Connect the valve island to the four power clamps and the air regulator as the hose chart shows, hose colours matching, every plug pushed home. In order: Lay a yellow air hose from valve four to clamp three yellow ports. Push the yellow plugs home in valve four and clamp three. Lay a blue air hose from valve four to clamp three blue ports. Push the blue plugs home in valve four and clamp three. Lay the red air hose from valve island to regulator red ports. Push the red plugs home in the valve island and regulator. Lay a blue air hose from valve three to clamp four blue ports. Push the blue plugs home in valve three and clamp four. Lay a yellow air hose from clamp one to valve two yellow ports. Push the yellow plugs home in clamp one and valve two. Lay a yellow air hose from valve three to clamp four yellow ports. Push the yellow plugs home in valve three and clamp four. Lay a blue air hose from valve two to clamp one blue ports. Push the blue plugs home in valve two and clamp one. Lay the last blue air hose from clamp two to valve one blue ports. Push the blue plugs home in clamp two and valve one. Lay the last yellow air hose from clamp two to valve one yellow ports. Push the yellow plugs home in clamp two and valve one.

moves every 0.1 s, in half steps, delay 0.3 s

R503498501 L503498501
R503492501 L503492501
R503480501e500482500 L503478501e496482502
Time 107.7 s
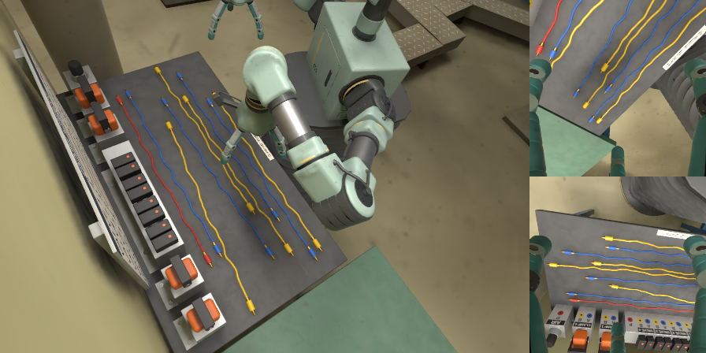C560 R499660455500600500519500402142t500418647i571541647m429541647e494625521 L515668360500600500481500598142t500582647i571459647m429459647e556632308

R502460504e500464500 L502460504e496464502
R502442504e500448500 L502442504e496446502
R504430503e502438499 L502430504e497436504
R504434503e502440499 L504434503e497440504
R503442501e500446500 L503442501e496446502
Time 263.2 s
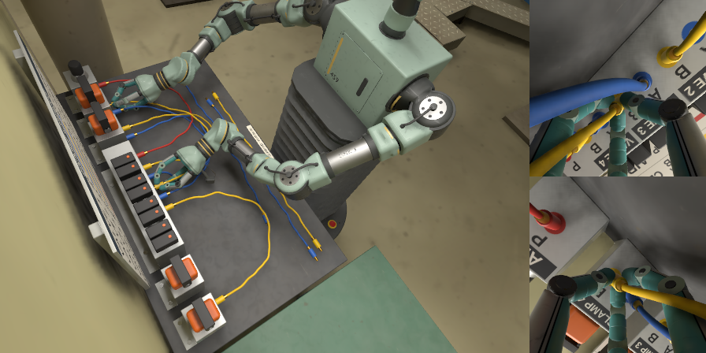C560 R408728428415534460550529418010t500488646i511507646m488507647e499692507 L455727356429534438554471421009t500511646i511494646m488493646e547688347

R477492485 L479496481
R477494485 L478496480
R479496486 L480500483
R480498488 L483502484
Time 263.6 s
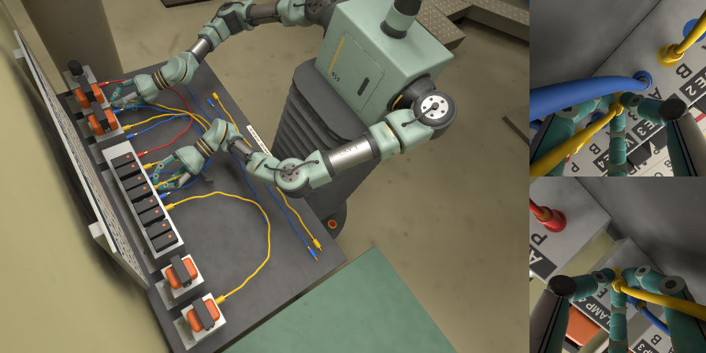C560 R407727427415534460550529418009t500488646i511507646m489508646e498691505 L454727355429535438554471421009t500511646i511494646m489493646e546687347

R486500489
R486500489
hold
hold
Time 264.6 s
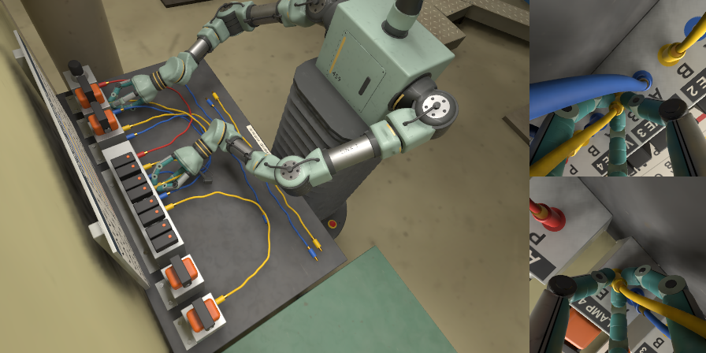C560 R406727427415534460550529418009t500488646i511506645m489508646e498692505 L453727355429534438554471421009t500512646i511494646m489493646e546687347

R508498503 L510500502500500500500
hold
hold
R505498502t500524486i472484479m529482477 L507500501t500477486m530518477
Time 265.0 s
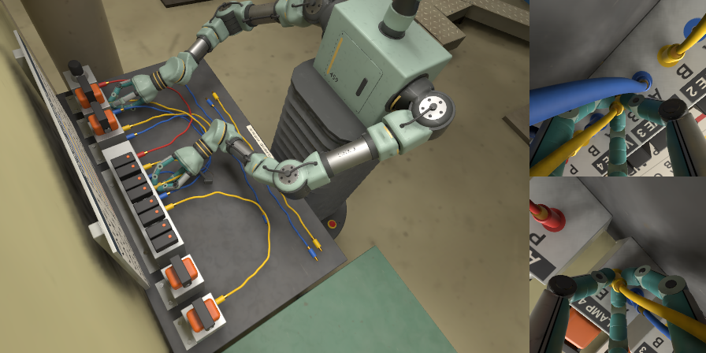C560 R406727427415534460550529418009t500488646i511507645m489508647e498691506 L454727355429534438555471421009t500511646i511494646m488493647e547687347

Rt500516490i480488486m522486484 L506500499t500484491i479512485m523514484
R504498500t500502497i495497496m506495495 L504500500t500498497i495503495m507504495
R502496499501500497500t500492500i506503501m494502500 L504498498503500496500t500508501i506496500m495497500
R504492500504502491500t500491500i508505501m492504500 L504494500507498492500t500510501i508495500m494496500
R505488502509504482500t500491501i508505502m492504500 L506490504515496486500t500510501i508495501m494496500
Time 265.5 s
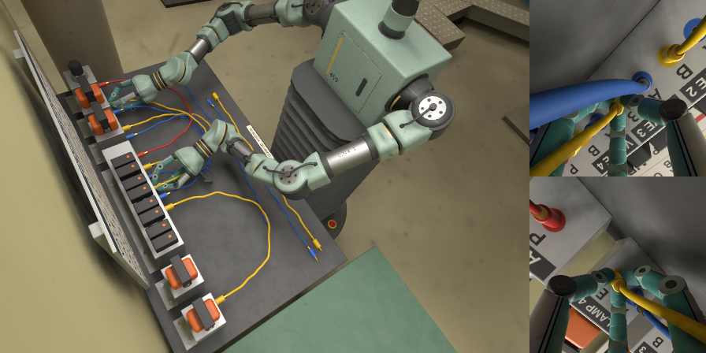C560 R406727427415534460550529418010t500488646i511507646m489507647e498692506 L454727355429534438554471421010t500512646i511494646m488493647e547688347

R511482504512506471500t500496501i507504501m495503500 L508482507522494477500t500504500i507496501m495497500
R515478503517508462500m498501500 L509478509528492470500t500502500i505497501m498499500e484468499
R519476506518510457500t500501500i500500499 L512476510532490466500m500501500e480464501
R521474505519510454500i498499500m501500500 L514474513534490465500i502499500m501501500
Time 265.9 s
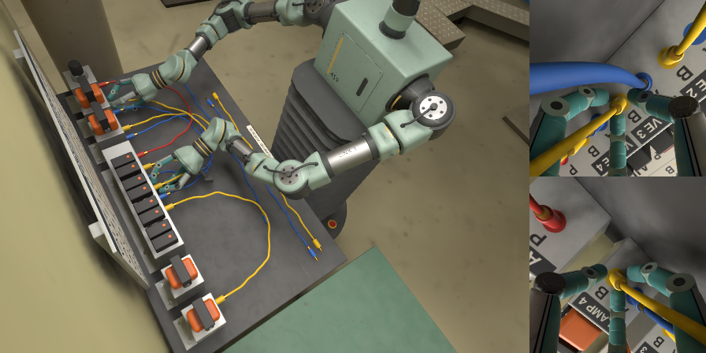C560 R407727427416540462550528418027t500478646i519511647m482510646e497689506 L454727355432540439554472421026t500521646i518489646m482489646e547687346

R522472509518512452500 L516470514536488466500t500499500i501500500
R523466511516514452500 L521464514536486468500
R527456518510518454500 L529454512536480473500i499500500
R528446524505524457500i498498499 L536446509536474477500i498501500
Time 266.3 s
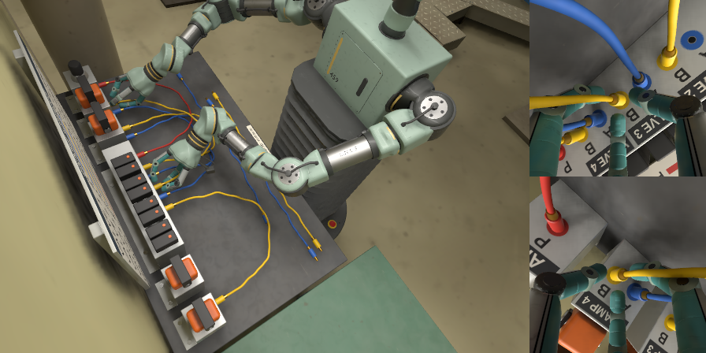C560 R409724429427562472552524418029t500478647i520512647m481511646e491680505 L456725357445562445554476419030t500522646i521488647m481489646e544682346

R532438531502530461500i498497499 L545440509536470482500i497502500
R534438536500536464500i499499499 L554440504533466485500
R542450544499542467500 L572452495530460489500e503492483
R550466551497550472500 L588466482525454492500e511486456
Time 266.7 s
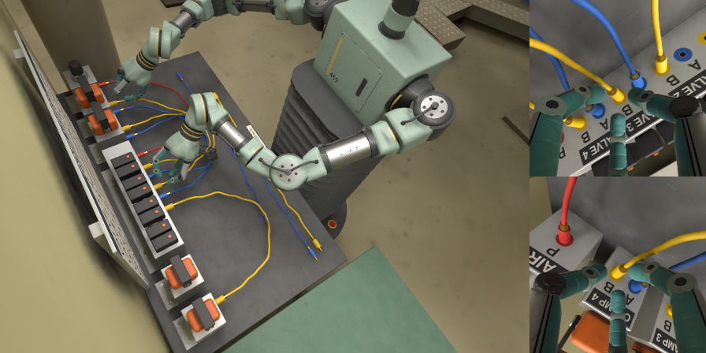C560 R414717433444581484546515412027t500478647i518511647m481511646e485670502 L461717359463582455561485422028t500521646i520488647m481489646e542677347

R561484559495558478500 L608484470520448494500e522462415
R571498565495564482500 L625496459516444496500e529430384
R576506569496568484500 L637506451513440495500e535416379
R578508570496568484500 L642510448515440495500
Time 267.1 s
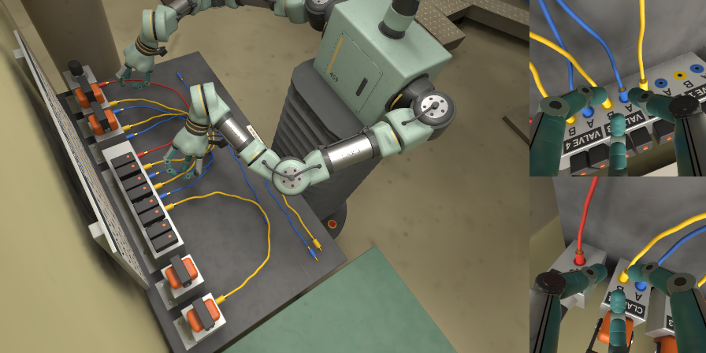C560 R421711441456589496523507403027t500478647i518510646m481511646e484664504 L474711358477590462578493437027t500521646i519489647m481489646e543675340

R577510571497568486500 L645512449515438495500
R575510572497568486500 L645512449515438495500
R577510571497570486500 L643512450515438495500
R574512570495570485500 L640514449515440495500e577476414
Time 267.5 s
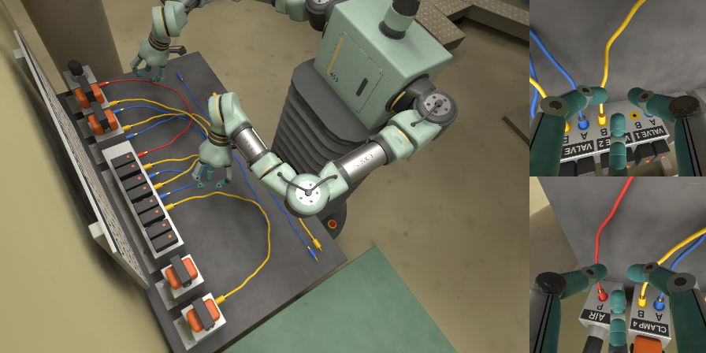C560 R434713453464593509486504401027t500478647i518510646m481511646e487661510 L496712350490593464593496465027t500521646i519489647m481489646e550662320

R569522566495568487500 L629524454515442495500e580496423
R560538557495564487500 L614540460515444495500e576518439
R543562541498556487500 L584564471513450495500e563544461
R528576524497546490500 L551580481509460495500e546562481
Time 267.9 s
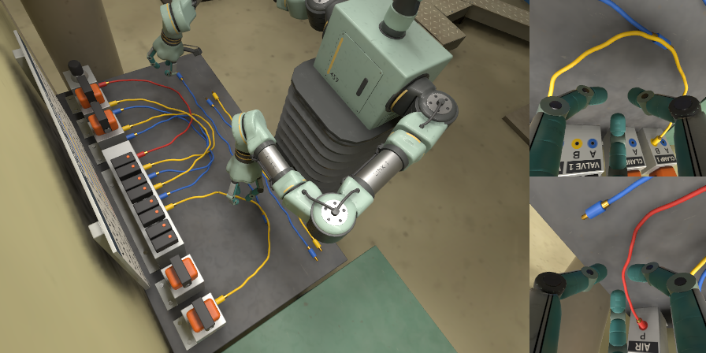C560 R446715465477596518450504414027t500478647i518510646m481511646e490657517 L518715343503596471600496497027t500521646i519489647m481489646e562657306

R513562512499530494500 L526564489505474497500
R506536504 L511536495
hold
L504502500
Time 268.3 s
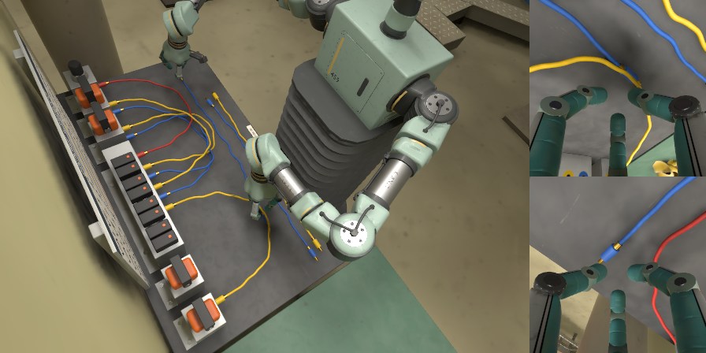C560 R451726470488597521428507431027t500478647i518510646m481511646e492659519 L529726339511597479598493521027t500521646i519489647m481489646e571665301

hold
hold
hold
hold
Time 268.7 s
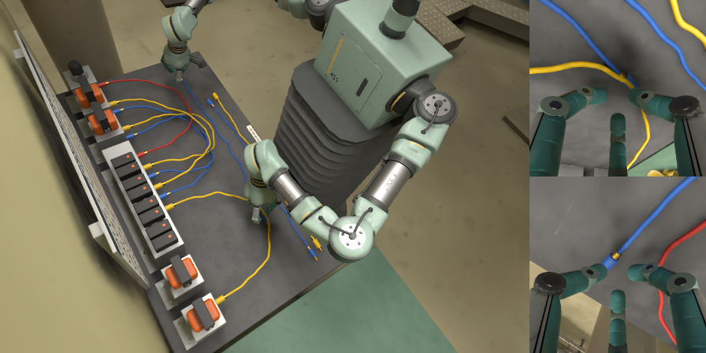C560 R452728470489597521426507433027t500478647i518510646m481511646e492660519 L529728339512597479597493523027t500521646i519489647m481489646e571666301

R502496499 L500498500
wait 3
Lt500507500i493504501m507504501
R502496499
hold
L503498501i492504498m508504499
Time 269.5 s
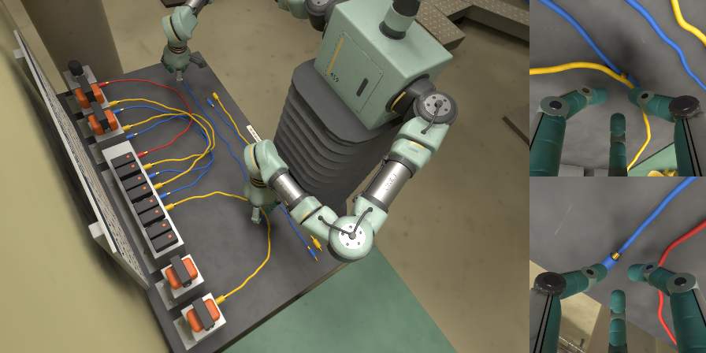C560 R452728470489597521427507432027t500478647i518510646m481511646e492660519 L529728339512597479597493523027t500521646i519489647m481489646e571666301

hold
Li495503499
hold
hold
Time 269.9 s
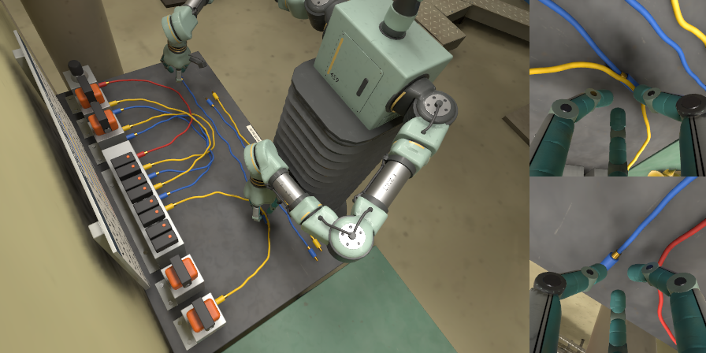C560 R451728470489597521427507432027t500478647i518510646m481511646e492660519 L529728339512597479597493523018t500528646i510494647m490494647e571666301

hold
Rt500493500i494496501m506496501
hold
Rt500495500i494496501m506496501
Ri493496500m507496500
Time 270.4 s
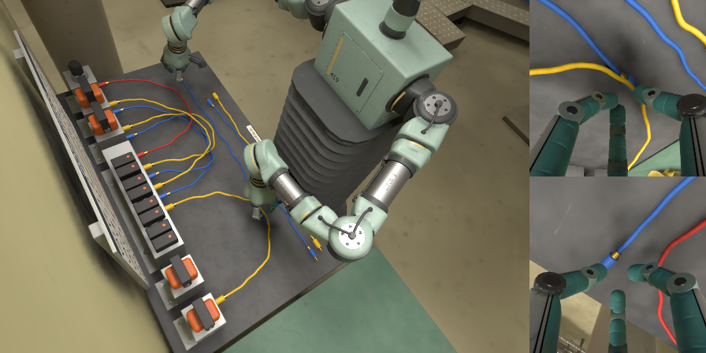C560 R451728470489597521427507432027t500478647i518510646m481511646e492660519 L529728339512597479597493523014t500528646i507496647m492495647e571666301

Ri494497499m507496499
hold
hold
hold
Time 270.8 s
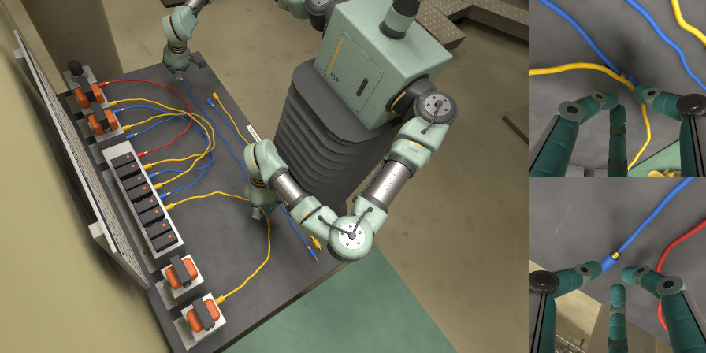C560 R451728470489597521427507432019t500472647i511506647m489506648e492660519 L529728339512597479597493523014t500528646i507496647m492495647e571666301

hold
R504512500
R507528501500498500500
R509536500
R507534501
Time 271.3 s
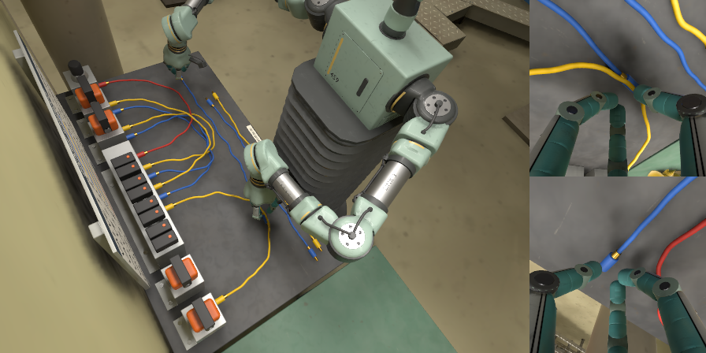C560 R451728470489597521427507432014t500472647i508504647m493504647e492660518 L529728339512597479597493523014t500528646i507496647m492495647e571666301

R507524501
R505518502
hold
hold
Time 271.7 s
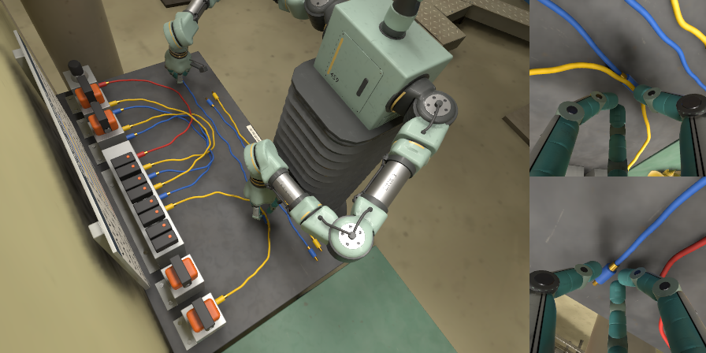C560 R452734470489597521427507432014t500472647i508504647m493504647e492662518 L529728339512597479597493523014t500528646i507496647m492495647e571666301

hold
Ri499499500
R503498501i498499500
hold
Rt500503502i497499500
Ri498500500
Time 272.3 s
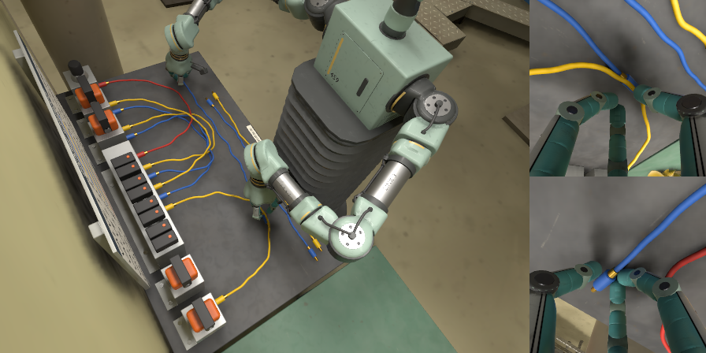C560 R452736470489597521427507432014t500472647i507504647m493504647e492663518 L529728339512597479597493523014t500528646i507496647m492495647e571666301

hold
Rt500504501i500501499
Rt500504501i502502500
Rt500504501
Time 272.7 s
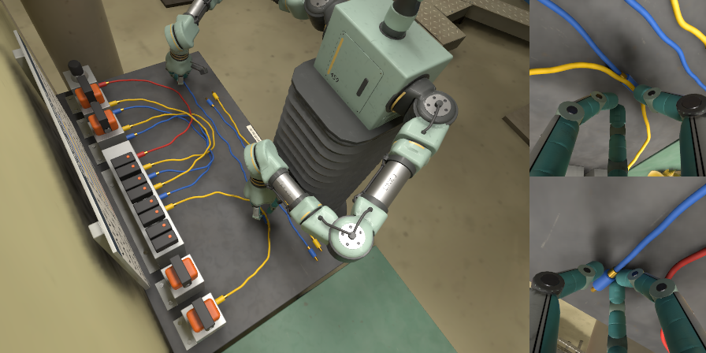C560 R452736471489597521427507432011t500474648i506503647m492504647e492663518 L529728339512597479597493523014t500528646i507496647m492495647e571666301

Rt500504501i501501500
Rt500505501i500499500
Rt500506500
Rt500509498i499499500m502498499
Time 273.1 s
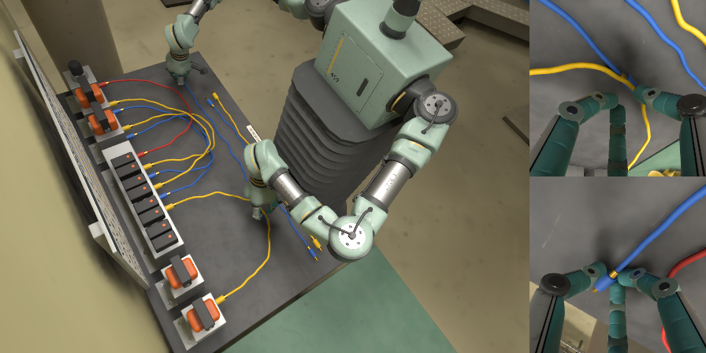C560 R453736471489597521427507432011t500477650i507505647m492504647e492663518 L529728339512597479597493523014t500528646i507496647m492495647e571666301

Rt500513495
Rt500513495i498498499m502497498
Rt500513495i497496498m502495498
Rt500513494i497494497m502493497
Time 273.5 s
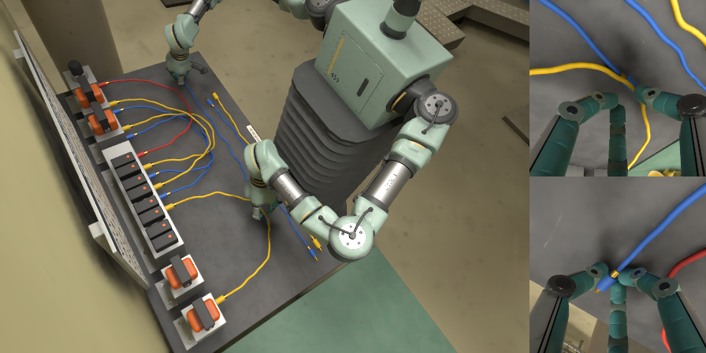C560 R453735471490597522427507432010t500480651i508505647m493505647e492663518 L529728339512597479597493523014t500528646i507496647m492495647e571666301

Ri496493497m503492497
R504498498i497492497
R502496499
L501498502
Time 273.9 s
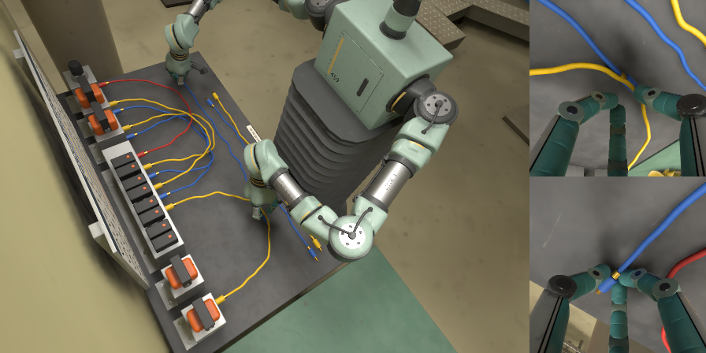C560 R453736471489597521427507432008t500482650i507506647m493506647e492663518 L529728339512597479597493523014t500528646i507496647m492495647e571666301

R499494503 L500498504
R495494512 L498496514
R489494523 L494496523500498500500
R483494533 L490496534500496500500
R480496539 L486498543500494500500
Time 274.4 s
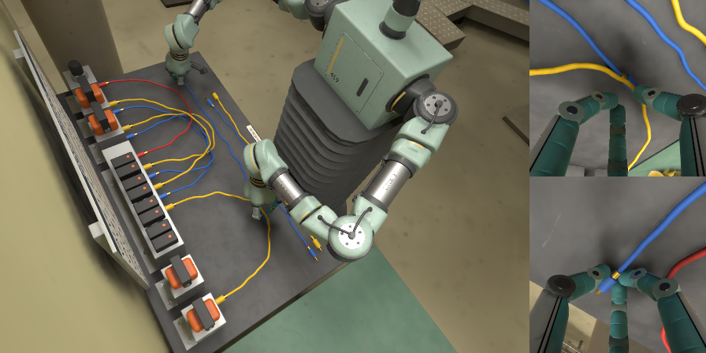C560 R452736471489597521427507432008t500482650i507505647m493506647e493662519 L529728339512597479597493523014t500528646i507496647m492495647e570666301

R477496543 L486498548
R478496545 L484498548501494502500
R476496546 L484498548e465506533
R477496543 L486496548501494502500e464506536
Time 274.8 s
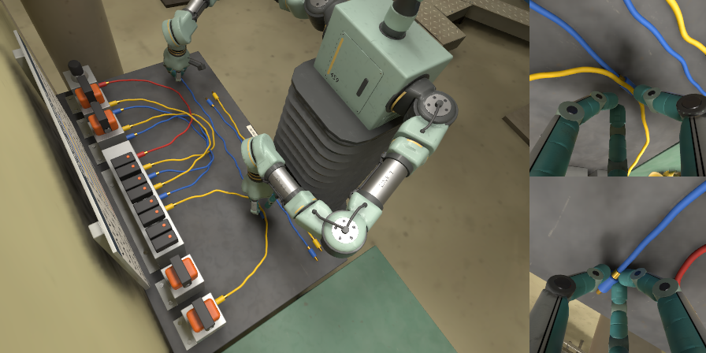C560 R450735475489597521427507432008t500482650i507505647m493506647e494661520 L527728344512597479597493525014t500528646i507496647m492495647e567665304

R478496540 L487498545
R481496537500500500500 L488498542500496500500
R487496527 L492498529
R494496514
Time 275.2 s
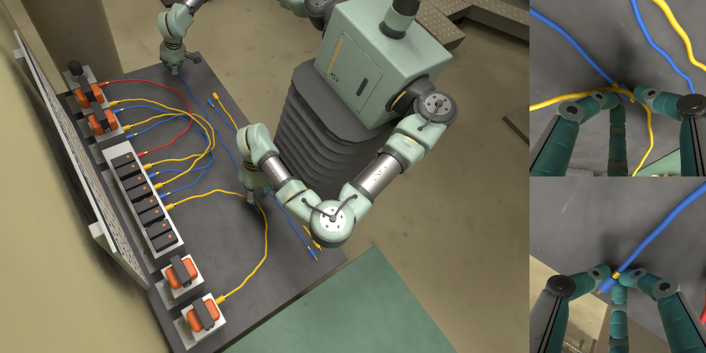C560 R445735483489597521427507432008t500482650i507505647m493506647e495660523 L524728352513597480596493527014t500528646i507496647m492495647e561665309

hold
hold
hold
hold
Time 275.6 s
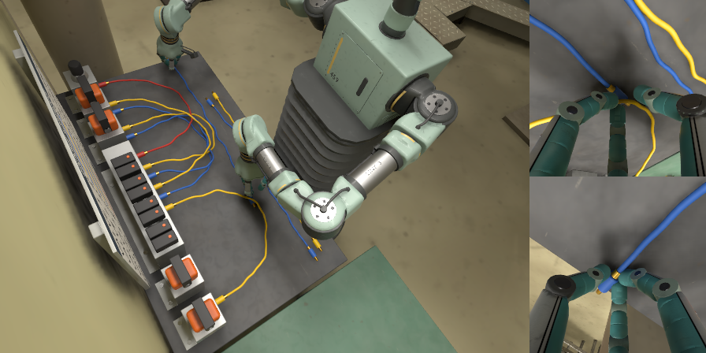C560 R442735488490597521427507432008t500482650i507505647m493506647e496659524 L522728358513597480595493529014t500528646i507496647m492495647e557665313

L491504505
L480510510500502500500
L471516515
L471518515500504500500
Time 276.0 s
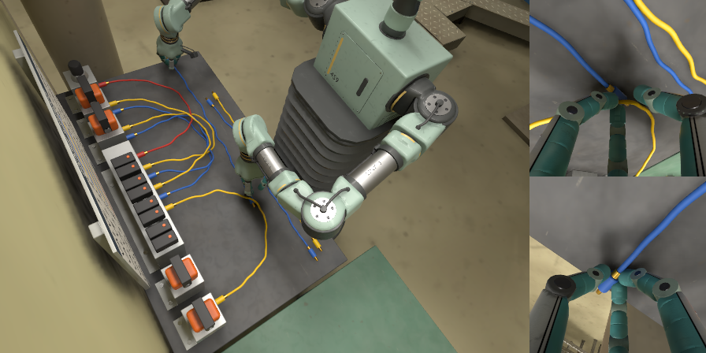C560 R442735488490597521427507432008t500482650i507505647m493506647e496659524 L522728358513597480595493529014t500528646i507496647m492495647e557665313

L479522511
L488526506
L498526501
L503520496
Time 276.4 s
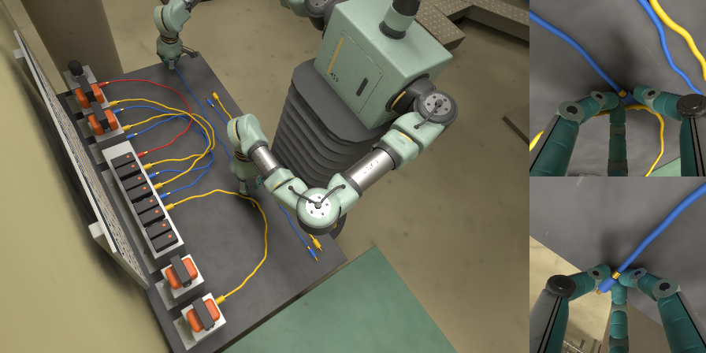C560 R442735488490597521427507432008t500482650i507505647m493506647e496659524 L518731360513597480596493528014t500528646i507496647m492495647e554668318

L506512490
L509504487e512516494
L512500483
L512498480
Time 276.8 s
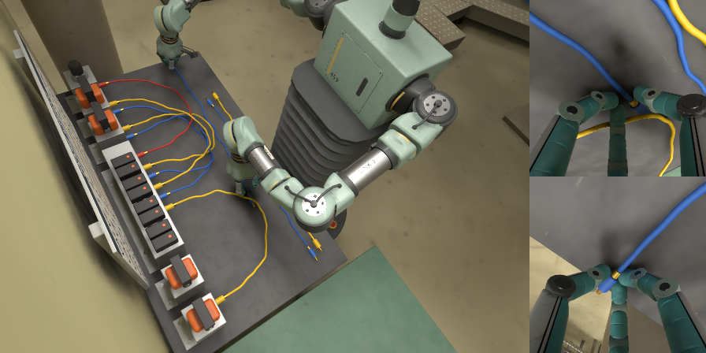C560 R442735488490597521427507432008t500482650i507505647m493506647e496659524 L516735360513597480596493527014t500528646i507496647m492495647e554670319

L512498480
L512500483
L510500488
L510498493
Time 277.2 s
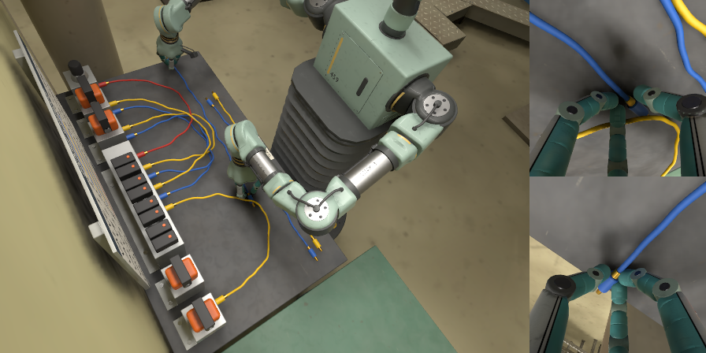C560 R442735488490597521427507432008t500482650i507505647m493506647e496659524 L518736358513597480596493527014t500528646i507496647m492495647e556672317

hold
Li500499499
hold
hold
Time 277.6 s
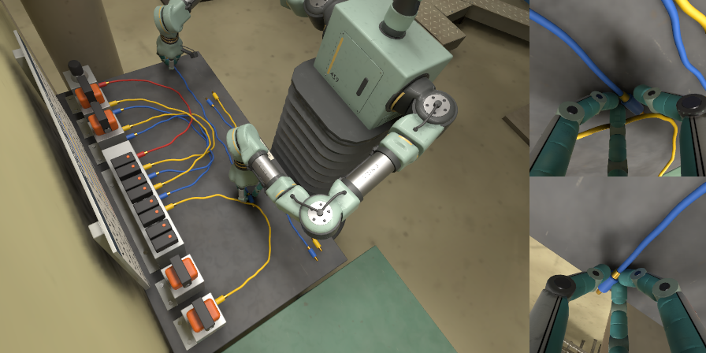C560 R442735488490597521427507432008t500482650i507505647m493506647e496659524 L519736356513597480596493527014t500528646i507496647m492495647e558672315

hold
L504500498i499500500
hold
hold
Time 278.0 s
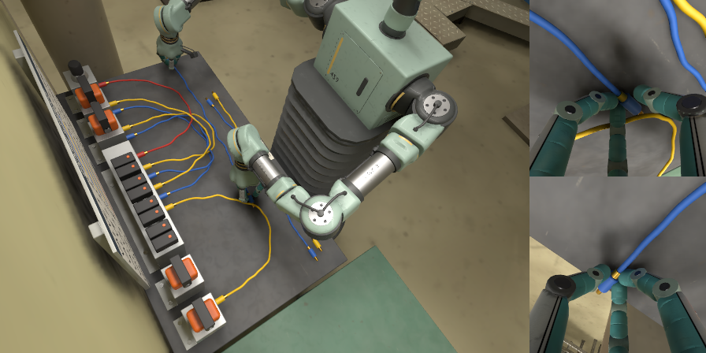C560 R442735488490597521427507432008t500482650i507505647m493506647e496659524 L519736355513597480596493527014t500528646i508495646m493495647e558672315

Li499501501
hold
Li498502500
Li499501500
